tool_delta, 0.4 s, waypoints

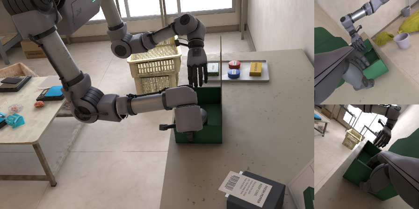R 34 673 835, 4 97 24, 17 -24 96, 35, tips 15 23 124, 23 73 125, 5 74 125, -13 75 121, -33 71 109. L 71 623 1093, -2 98 -19, 13 19 97, 43, tips 15 -18 124, 23 -76 126, 5 -76 125, -13 -76 122, -34 -76 109. Base. Camera 1512, -7 54 84, 99 13 0

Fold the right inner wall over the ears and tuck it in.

R502495507505501500482t501512498i500492498m500494499r500498500l501497500 L502502506498501500501t500500500i500500500m500498503r500500500l500500500 B500500500
